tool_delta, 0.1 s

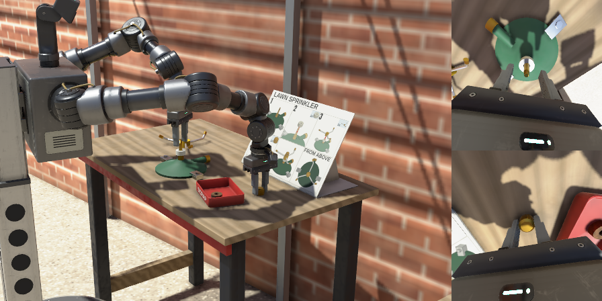R 115 763 1881, 0 100 0, -80 0 -60, 29. L -162 666 2112, 0 100 0, -40 0 -92, 53. Base. Camera 1619, 0 32 95, 100 0 0

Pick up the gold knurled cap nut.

R500500500500500500471 L492484457500500500500 B500500500
